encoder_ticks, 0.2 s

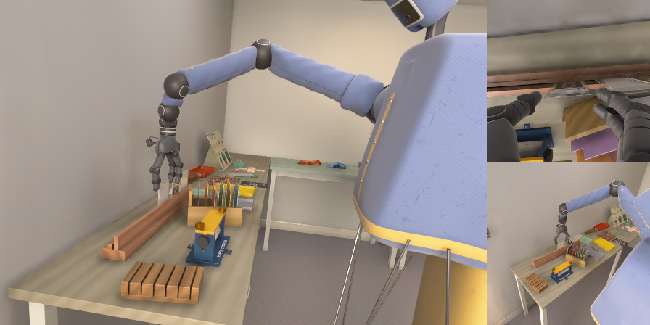R joints 114 17 -127 91 -60 22 -107, 841 -69 152, 0 0 -100, -1 -100 0, 96, tips 0 -60 177, 15 59 178, -15 58 178. Torso joints 706. Camera 299 844 428, 25 -95 -17, -96 -27 9
3342,2241,602,3081,1365,2297,825,96,0,-60,177,15,59,178,-15,58,178,706

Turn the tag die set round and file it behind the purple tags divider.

3340,2241,602,3081,1367,2294,826,97,0,-60,177,15,59,178,-15,59,178,706
